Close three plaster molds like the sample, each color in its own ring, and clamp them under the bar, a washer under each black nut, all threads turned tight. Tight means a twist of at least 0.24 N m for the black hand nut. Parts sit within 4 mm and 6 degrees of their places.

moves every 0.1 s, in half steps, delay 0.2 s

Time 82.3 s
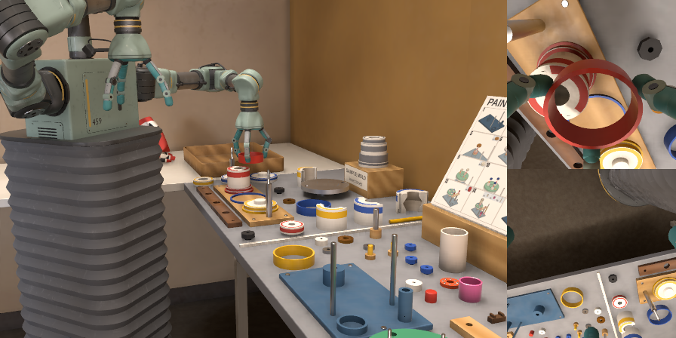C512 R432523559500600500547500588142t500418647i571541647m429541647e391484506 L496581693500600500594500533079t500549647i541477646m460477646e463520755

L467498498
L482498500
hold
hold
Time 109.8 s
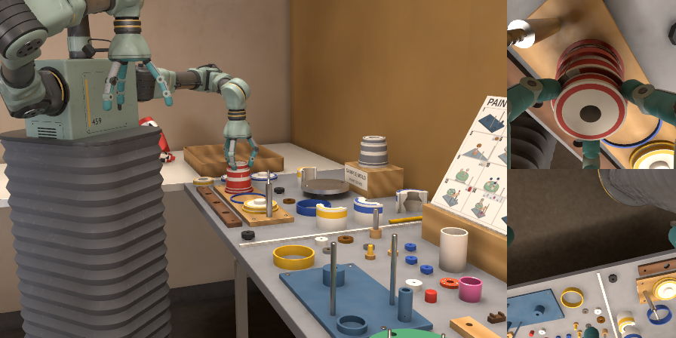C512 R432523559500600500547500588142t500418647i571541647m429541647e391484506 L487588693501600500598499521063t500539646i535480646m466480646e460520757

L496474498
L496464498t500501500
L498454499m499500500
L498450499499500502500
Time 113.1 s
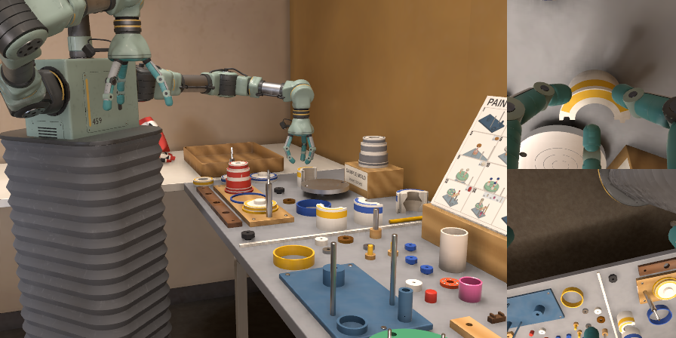C512 R432523559500600500547500588142t500418647i571541647m429541647e391484506 L543592729499600500530500595043t500530646i525485647m475486647e475524745

hold
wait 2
L497502501i499501500m501500500
L497508501t500496499i494503498m506503498
L497522501t500498500i498501500m502501500
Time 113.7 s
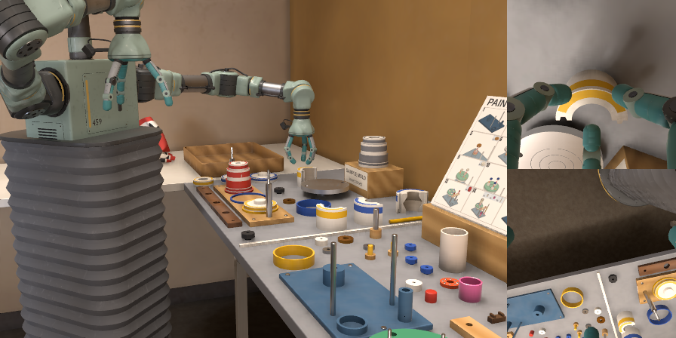C512 R432523559500600500547500588142t500418647i571541647m429541647e390484506 L544593729500600500529500596043t500530646i525485647m475486647e475524745

L496532500t500496499i494503498m506503498
L496538498t500500501i502499501m499499501
L496536498
L498528499
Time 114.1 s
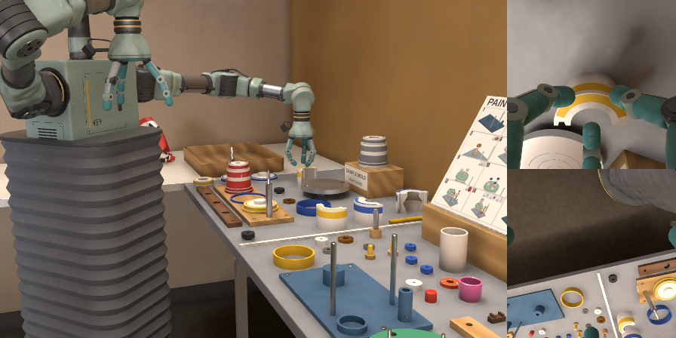C512 R432523559500600500547500588142t500418647i571541647m429541647e391484506 L544596729500600500530500596035t500527646i522487646m478487646e475525744

L497518501
L497510501
hold
hold
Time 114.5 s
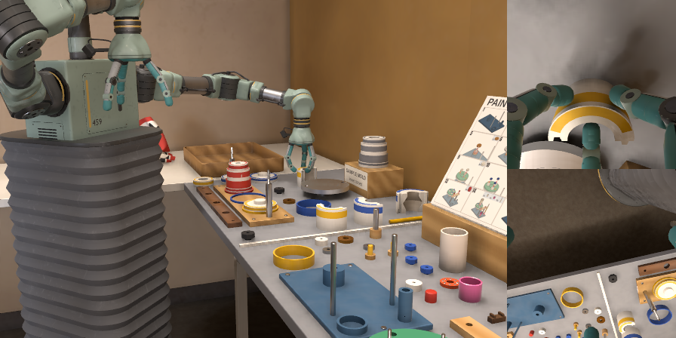C512 R432523559500600500547500588142t500418647i571541647m429541647e391484506 L544601729500600500529500596038t500527647i523486647m477487647e476527744

hold
hold
L496496498t500494500i495503500m505503500
hold
Lt500494500i495503500m505503500
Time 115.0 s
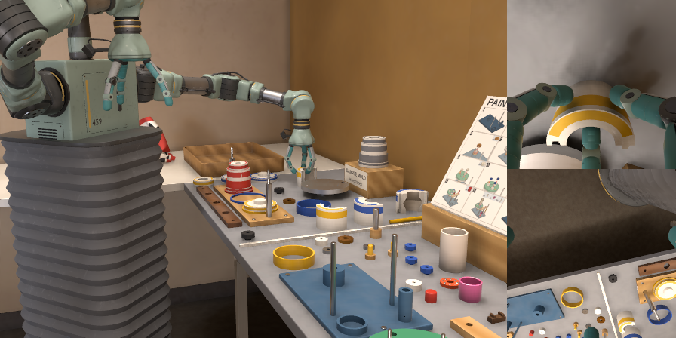C512 R432523559500600500547500588142t500418647i571541647m429541647e391484506 L544602729500600500529500596038t500527647i523486647m477487647e476527744

Lt500494500i495503500m505503500
Lt500494500i495503500m505503500
Lt500499500i495503500m505503500
Lt500496498i496502498m504502498
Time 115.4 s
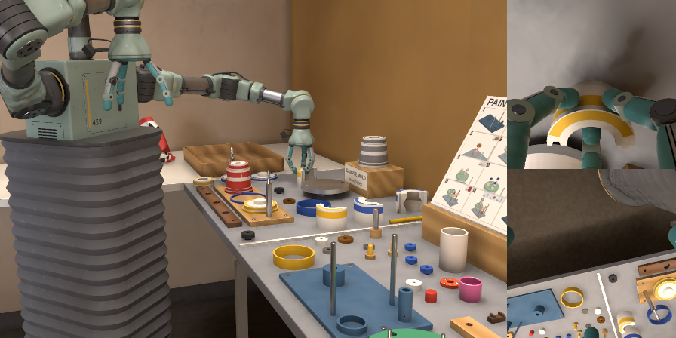C512 R432523559500600500547500588142t500418647i571541647m429541647e391484506 L544602729500600500529500596024t500519647i518490647m483490647e476527744

Lt500492496i491505495m509505495
Lt500488495i487507493m513507493
Lt500491496i490505495m511506494
hold
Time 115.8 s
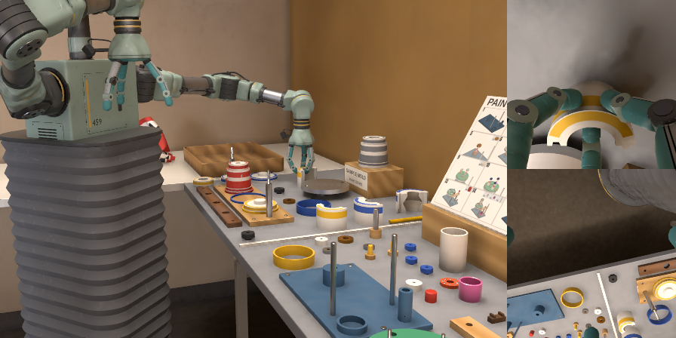C512 R432523559500600500547500588142t500418647i571541647m429541647e391484506 L544602729500600500530500596020t500518647i516491647m484491647e476527744

Lm510507494
Lt500493497
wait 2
L496486498
L497472496
L495454493500504500500
L492440485500510500500i491503496
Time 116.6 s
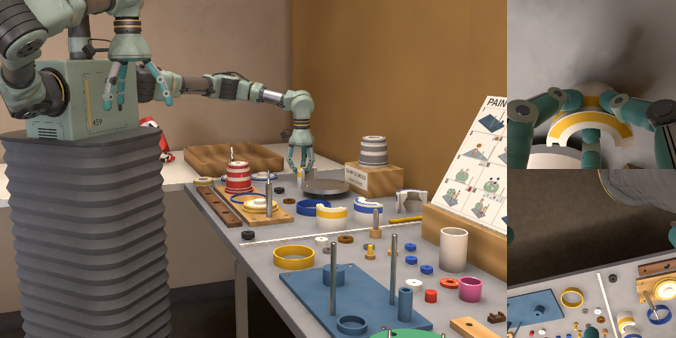C512 R432523559500600500547500588142t500418647i571541647m429541647e390484506 L544602729500600500530500596019t500517646i515492646m484491647e476527744

L488428471500520500500
L481422451500532500500t500492496i489504495m512508493
L472422421500550500500t500491496i488505494m514509492
L464430393500568500500t500490495i487506493m515510491
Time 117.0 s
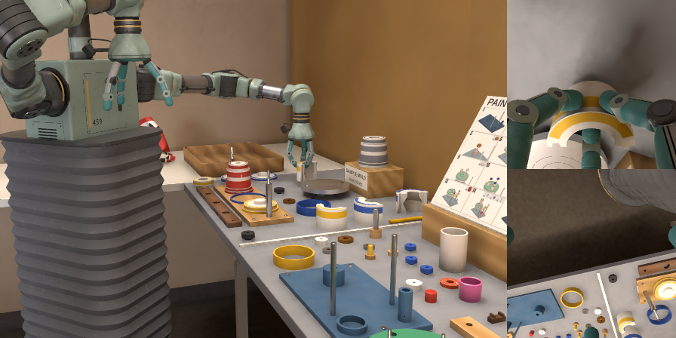C512 R432523559500600500547500588142t500418647i571541647m429541647e390484506 L543595727500600500533500594019t500517646i515491646m484491647e475525745

L454444365500588500500
L448460346500600500500i487505494m514509492
L444476332500610500500
L443488327500614500500
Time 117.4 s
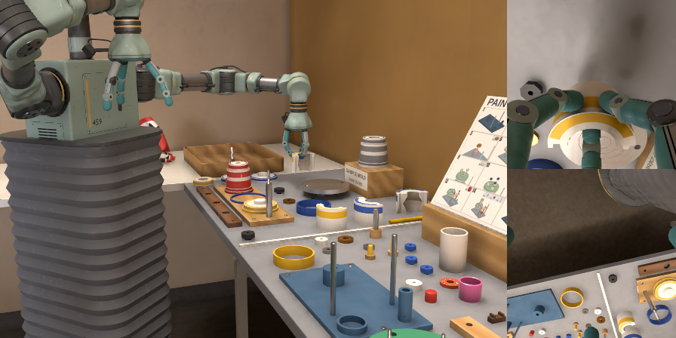C512 R432523559500600500547500588142t500418647i571541647m429541647e390484506 L539585714500600500559500581019t500517646i515492646m484491647e475522745

L440494323499616502500
L440496323499616502500
L439496320499618502500
L440498323498616499500
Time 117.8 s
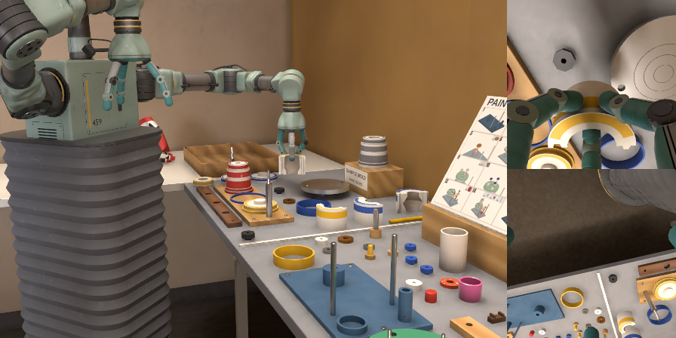C512 R432523559500600500547500588142t500418647i571541647m429541647e391484506 L531582689500600501593500536019t500516646i514491646m484491647e481522739

L443498331498610499500
L447498345498602499500
L453498366499588502500
L461496391499572502500
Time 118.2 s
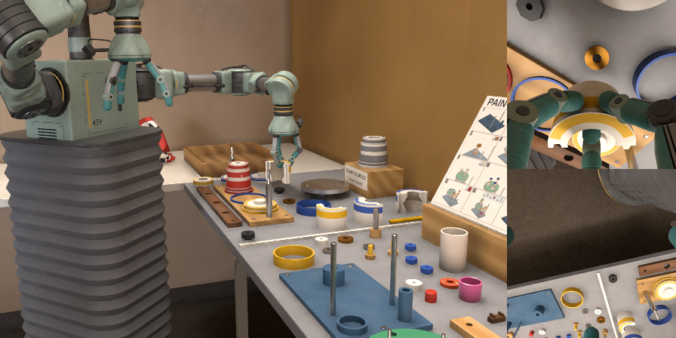C512 R432523559500600500547500588142t500418647i571541647m429541647e391484506 L523583663500600501597500477019t500516646i514491646m484491647e490522725

L469498418499554502500
L476498442500540500500
L485496465
hold
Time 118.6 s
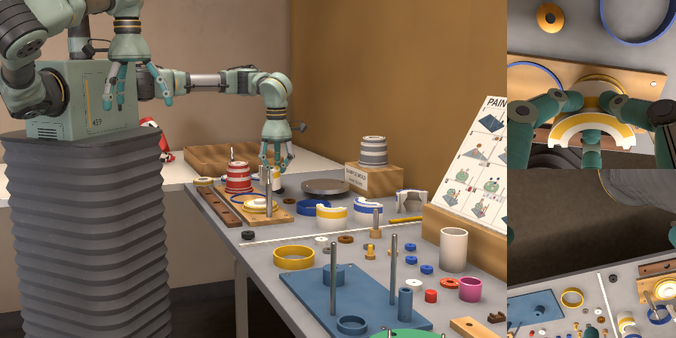C512 R432523559500600500547500588142t500418647i571541647m429541647e391484506 L517583645500600501580500440019t500516646i514491646m484491647e496521712

hold
hold
Lt499491496i488504494m515510491
hold
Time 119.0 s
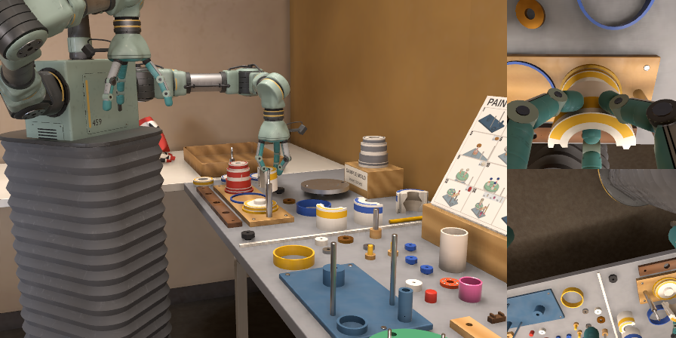C512 R432523559500600500547500588142t500418647i571541647m429541647e391484506 L515583640500600501573500432019t500516646i514491646m484491647e497521708

L497500501497500501500
L494510499498504504500
L491522500496508507500
L491534500
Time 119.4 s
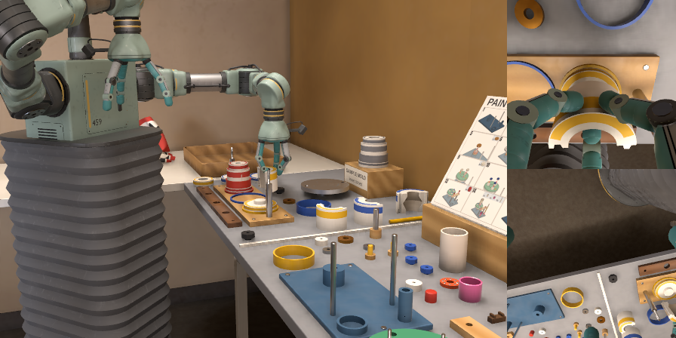C512 R432523559500600500547500588142t500418647i571541647m429541647e391484506 L515583640500600500573500432019t500516646i514491646m484491647e498521708

L493542501
L495542502e500522496
L497538501e501516494
L497528501
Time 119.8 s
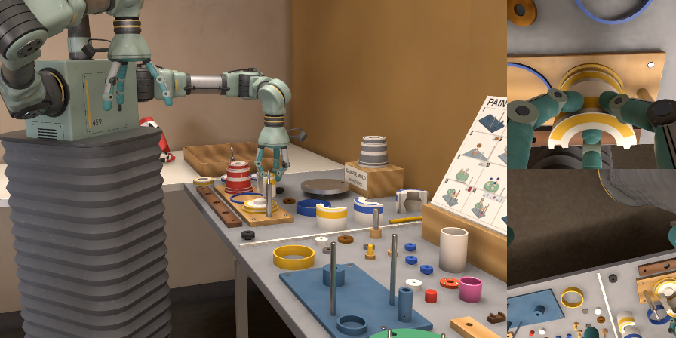C512 R432523559500600500547500588142t500418647i571541647m429541647e391484506 L514588640497600499571501429019t500516646i514491646m484491647e497524709

L497520501
L496512500
L494504499t499491496i489504495m516509491
L492500498
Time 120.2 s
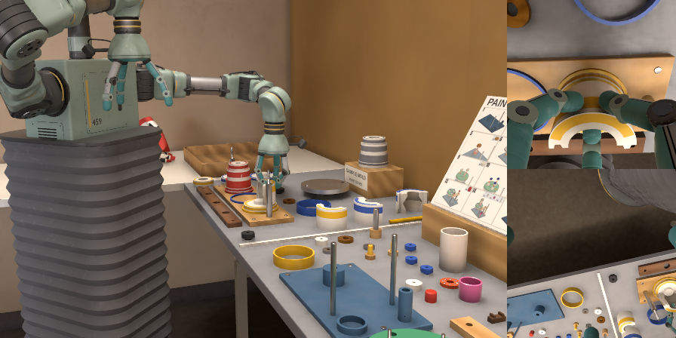C512 R432523559500600500547500588142t500418647i571541647m429541647e391484506 L514593640497600499571502429019t500516646i514491646m484491647e497526709

hold
L494498499
hold
hold
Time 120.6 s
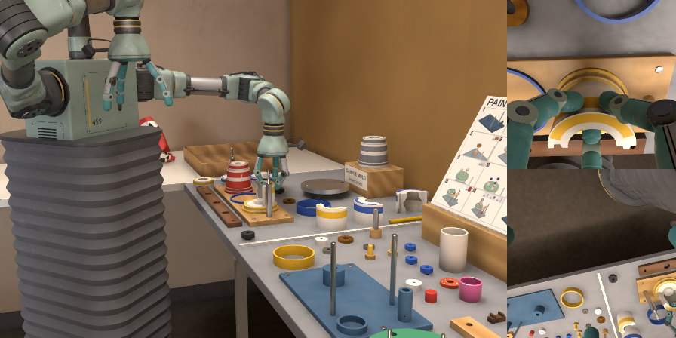C512 R432523559500600500547500588142t500418647i571541647m429541647e391484506 L514593640497600499571501429019t500516646i514491646m484491647e497526709

hold
Lt499494497i492503496m512507493
Lt500498499i497501499m504503498
Lt500501500i501500500m499500500
L496496500t500502500i502499500m498499500
Lt500502500
L497494501i501499500
L497490501
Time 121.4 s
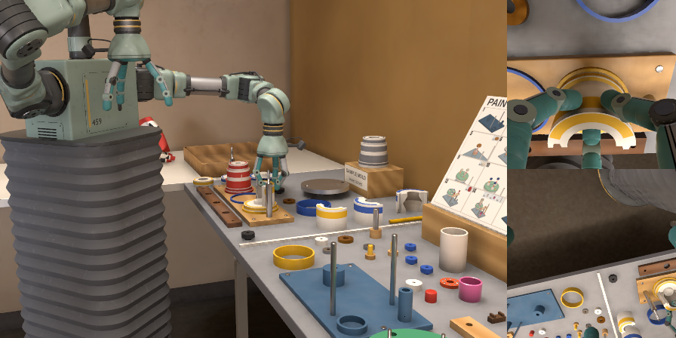C512 R432523559500600500547500588142t500418647i571541647m429541647e391484506 L513593640497600499571501429023t500519646i516491646m482490647e497526708

L497486501i500499500
L497474501
L497464501
L498454499502500496500
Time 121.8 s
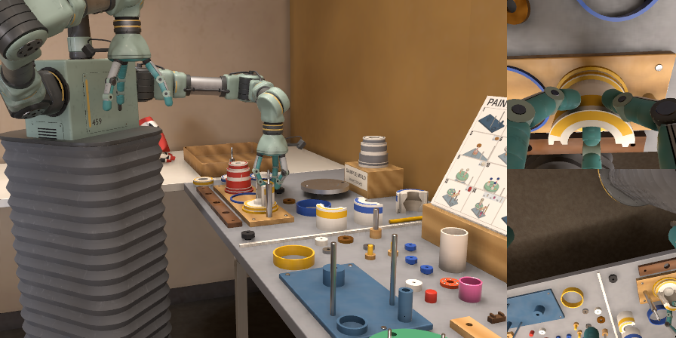C512 R432523559500600500547500588142t500418647i571541647m429541647e391484506 L513593640497600499571501429025t500520646i517490646m482489647e497526709

L497450501503500495500
L497456501t500501500
L497466501i501500500
L497478501501500498500
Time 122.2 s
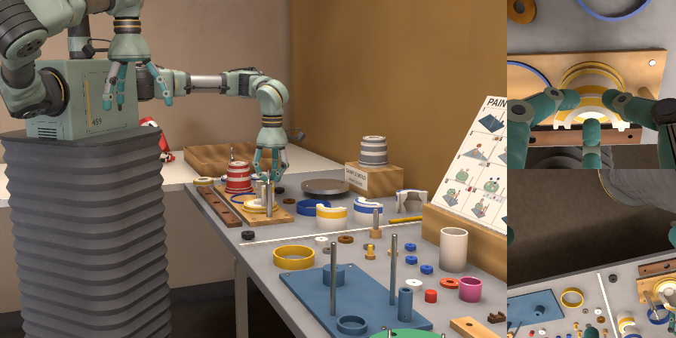C512 R432523559500600500547500588142t500418647i571541647m429541647e391484506 L513586640498600500571501429025t500520646i517489646m482489647e497523709

Lt500501500
hold
hold
hold
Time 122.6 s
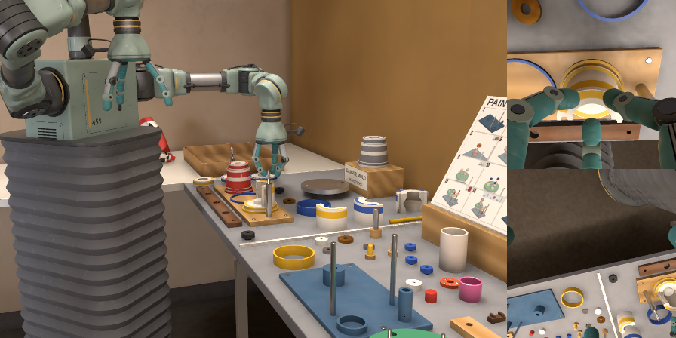C512 R432523559500600500547500588142t500418647i571541647m429541647e391484506 L513583640499600500571501429026t500521646i518489646m482489647e497520709

L497498519499492497500t500509500i508496500m492496500
L496500541499482497500t500517500i515491500m485491500
L495504577500468500500t500524500i521488500m479488500
L495506608500458500500t500526500i524486500m477486500
L491510636500446500500t500526500i524486500m476486500
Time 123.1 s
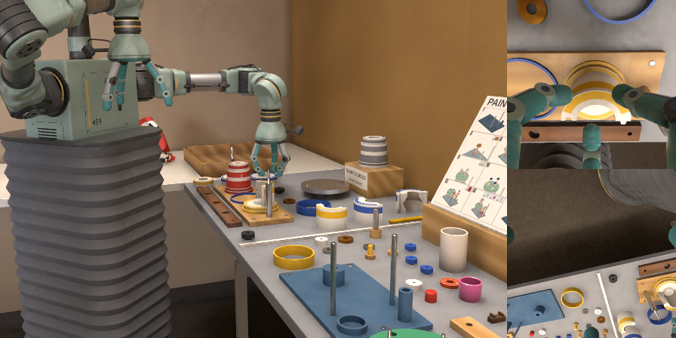C512 R432523559500600500547500588142t500418647i571541647m429541647e391484506 L513583643500600500574500432049t500534646i527484646m472484647e497520711

L490512655500438500500t500522500i522487500m478487500
L489512666500434500500t500515500
L489512669500432500500
L489512671500430500500
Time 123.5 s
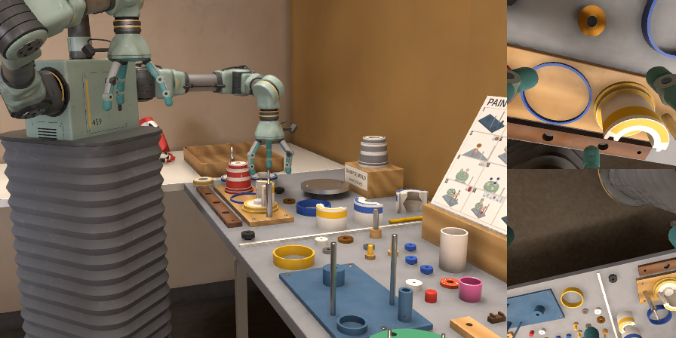C512 R432523559500600500547500588142t500418647i571541647m429541647e391484506 L512585662500600500589500454113t500565647i556468647m444468647e490522726

L490510672500430500500i501500500
L489510671502430501500
L490510672502430501500
L489512671502430501500
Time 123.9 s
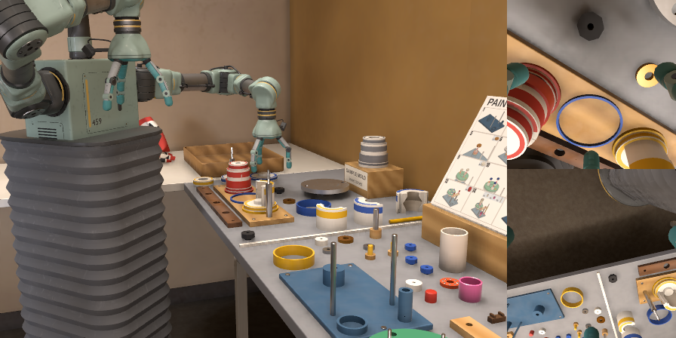C512 R432523559500600500547500588142t500418647i571541647m429541647e391484506 L511587688500600499599500488123t500569647i560465647m440465647e475522745

L490512672500430500500
L489514671500432500500
L489518669501432498500
L488526663503434499500
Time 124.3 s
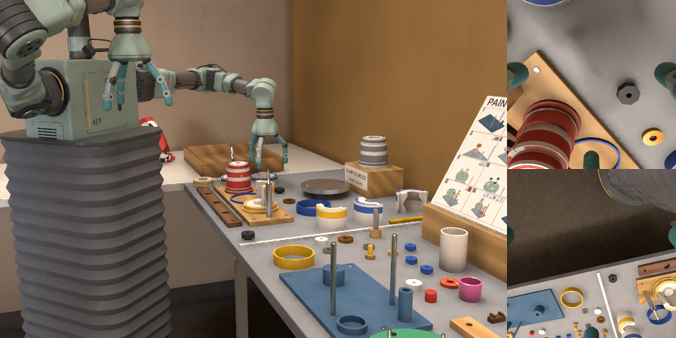C512 R432523559500600500547500588142t500418647i571541647m429541647e391484506 L510590713500600499597500524123t500570647i560465647m440465647e459520758

Re504500502 L489534653503438499500e443496526
L490540626503448499500
L493542594501462498500
L495538561501476498500
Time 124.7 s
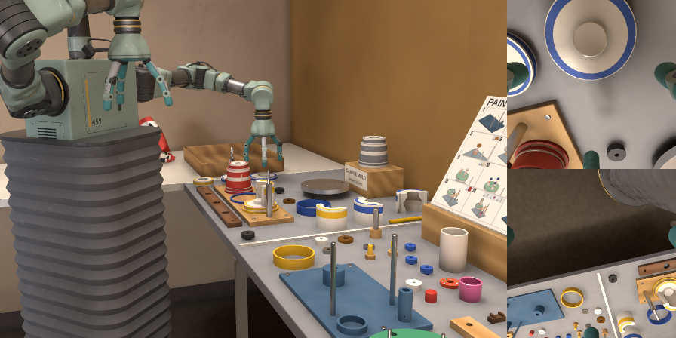C512 R432523559500600500547500588142t500418647i571541647m429541647e391484506 L509594737500600500584500555123t500570647i560465647m440465647e447518764

L496532537500486500500
L497524519500492500500
L497520510
hold
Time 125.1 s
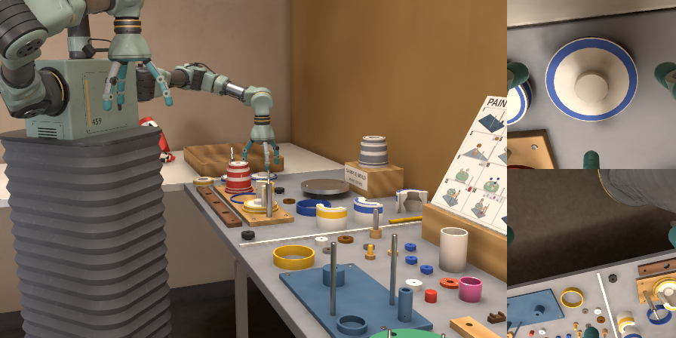C512 R432523559500600500547500588142t500418647i571541647m429541647e391484506 L509600747500600500575500566123t500570647i560465647m440465647e444519765

L497506501
hold
hold
hold
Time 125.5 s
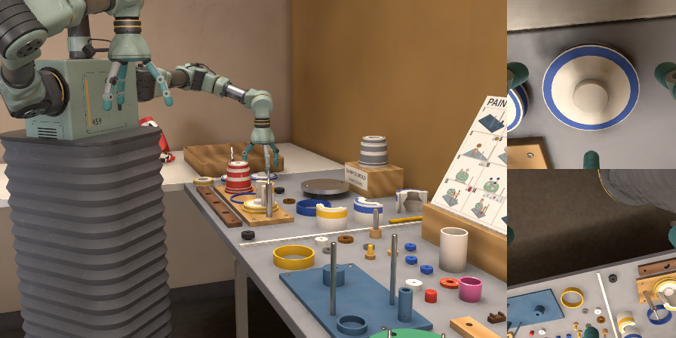C512 R432523559500600500547500588142t500418647i571541647m429541647e391484506 L509602748500600500574500567123t500570647i560465647m440465647e445519765

L497500496
L498506495
L498518495
L497530496
L498534499
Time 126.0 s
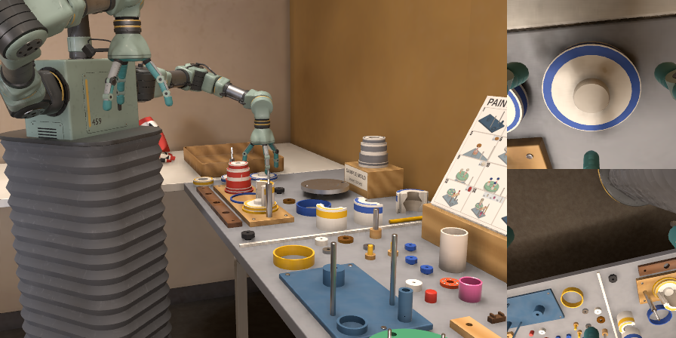C512 R432523559500600500547500588142t500418647i571541647m429541647e391484506 L509603747500600500575500567123t500570647i560465647m440465647e445519765

L497534501
L498526499
L496518498
L498510499
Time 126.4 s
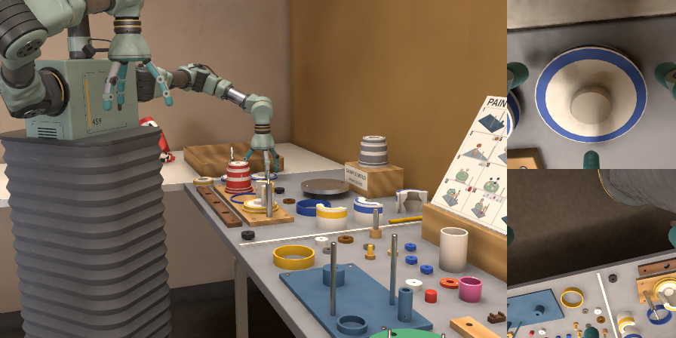C512 R432523559500600500547500588142t500418647i571541647m429541647e391484506 L509608747500600500575500567123t500570647i560465647m440465647e447519764

hold
hold
hold
hold
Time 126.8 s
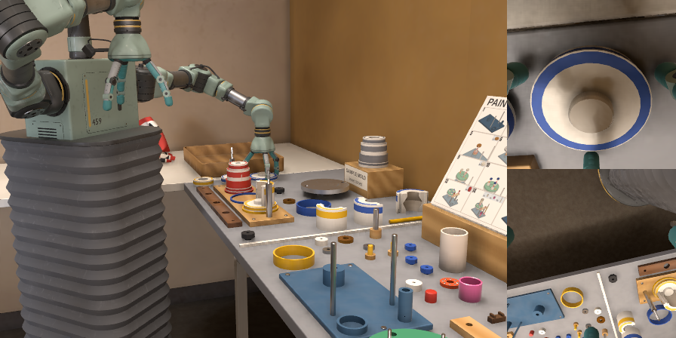C512 R432523559500600500547500588142t500418647i571541647m429541647e391484506 L509611747500600500575500567123t500570647i560465647m440465647e448520764

Lt500494500i496502500m503502500
hold
Li496502500m503502500
Li496502500m503502500
Lt500499500i496502500m503502500
Lt500499500i496502500m503502500
Lt500498500i496503500m503502500
Lt500497500i500501500m504502500
